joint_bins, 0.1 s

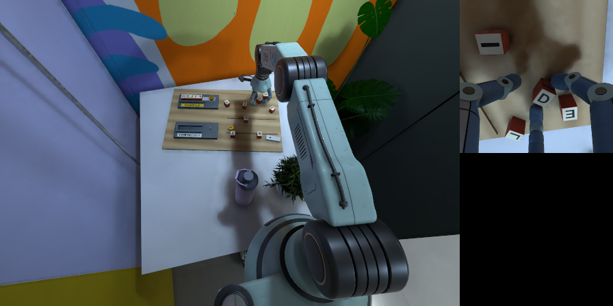R joints 7 74 45 0 56 50, 665 -81 784, -1 -1 -100, 55 -83 0, 41, tips 0 -29 147, 25 14 147, -25 14 147. Torso joints 313. Base. Head -12 63. Camera 31 197 1545, 44 -9 -89, -21 -98 0

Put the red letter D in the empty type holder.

128 128 128 128 128 128 70 128 128 128 126 127 129 129 128 129 128 128 128 128 128 128
